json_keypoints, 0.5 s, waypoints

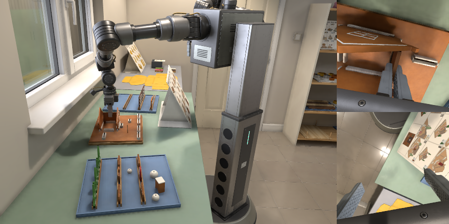R 371 -106 345, 0 0 -100, 0 100 0, 110. L 345 541 74, 0 0 -100, 84 -55 1, 5. Base. Camera -851 1136 636, 71 -59 -38, -63 -77 3
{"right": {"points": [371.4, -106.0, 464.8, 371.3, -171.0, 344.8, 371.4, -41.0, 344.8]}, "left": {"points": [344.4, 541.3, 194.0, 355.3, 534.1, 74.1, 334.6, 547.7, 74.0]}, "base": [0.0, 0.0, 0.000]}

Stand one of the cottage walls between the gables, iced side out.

{"right": {"points": [372.0, -105.4, 464.8, 371.9, -170.5, 344.9, 372.0, -40.5, 344.8]}, "left": {"points": [344.5, 542.4, 192.2, 363.8, 529.6, 72.3, 326.4, 554.1, 72.0]}}
